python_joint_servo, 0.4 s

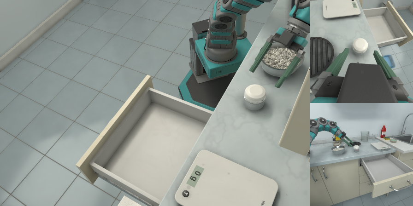R joints 26 9 -17 4 -10 36 57, 647 -110 938, 31 -65 -69, -90 -43 0, 80. Torso joints 213. Camera 1162 -479 1602, -62 3 -78, 23 96 -14
arm.servo_j([0.452, 0.161, -0.296, 0.067, -0.181, 0.627, 0.997])
arm.gripper.move(0.080)
torso.move(0.213)

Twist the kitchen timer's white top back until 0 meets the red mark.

arm.servo_j([0.438, 0.174, -0.266, 0.087, -0.195, 0.595, 0.981])
arm.gripper.move(0.040)
